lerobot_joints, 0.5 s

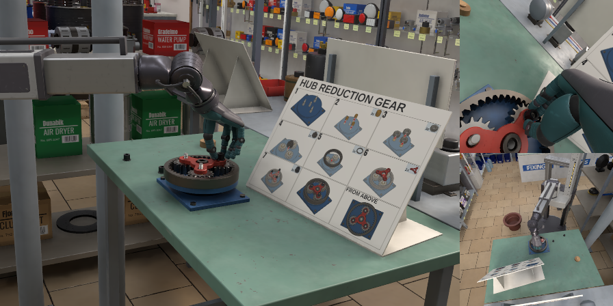R joints -13 93 166 23 -64 -42, 741 236 91, 1 -1 -100, 65 76 0, 14, tips 15 31 123, 21 60 122, 4 61 123, -12 62 119, -27 63 108. Torso joints 606. Base. Camera 982 -986 480, -17 94 -30, 98 19 5
{"j1.pos": -12.7, "j2.pos": 93.2, "j3.pos": 166.3, "j4.pos": 23.5, "j5.pos": -63.9, "j6.pos": -42.1, "grip.pos": 15, "thumb_x.pos": 15.3, "thumb_y.pos": 31.2, "thumb_z.pos": 122.5, "index_x.pos": 21.1, "index_y.pos": 60.2, "index_z.pos": 122.3, "middle_x.pos": 4.0, "middle_y.pos": 60.9, "middle_z.pos": 123.1, "ring_x.pos": -12.4, "ring_y.pos": 62.0, "ring_z.pos": 119.4, "little_x.pos": -27.5, "little_y.pos": 62.9, "little_z.pos": 107.5, "t1.pos": 606.0, "forward.pos": 0.0, "left.pos": 0.0, "turn_left.pos": 0.0}

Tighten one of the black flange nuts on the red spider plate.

{"j1.pos": -12.6, "j2.pos": 93.1, "j3.pos": 165.7, "j4.pos": 23.2, "j5.pos": -63.7, "j6.pos": -41.6, "grip.pos": 0, "thumb_x.pos": 17.1, "thumb_y.pos": 52.7, "thumb_z.pos": 113.9, "index_x.pos": 20.1, "index_y.pos": 50.1, "index_z.pos": 119.6, "middle_x.pos": 3.9, "middle_y.pos": 52.7, "middle_z.pos": 120.8, "ring_x.pos": -12.4, "ring_y.pos": 54.2, "ring_z.pos": 119.4, "little_x.pos": -27.6, "little_y.pos": 56.2, "little_z.pos": 107.5, "t1.pos": 605.9, "forward.pos": 0.0, "left.pos": 0.1, "turn_left.pos": 0.0}
